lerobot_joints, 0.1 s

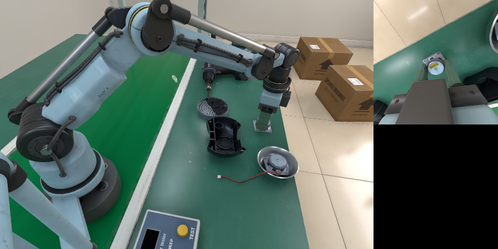R joints 8 56 116 0 90 52, 528 -79 26, 0 0 -100, -87 -50 0, 44. Camera 67 -346 458, 40 61 -68, 83 -55 -1
{"j1.pos": 8.5, "j2.pos": 56.1, "j3.pos": 115.5, "j4.pos": -0.2, "j5.pos": 89.8, "j6.pos": 51.8, "grip.pos": 47}

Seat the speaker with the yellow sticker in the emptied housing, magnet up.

{"j1.pos": 8.5, "j2.pos": 55.7, "j3.pos": 115.1, "j4.pos": -0.2, "j5.pos": 89.8, "j6.pos": 51.8, "grip.pos": 33}
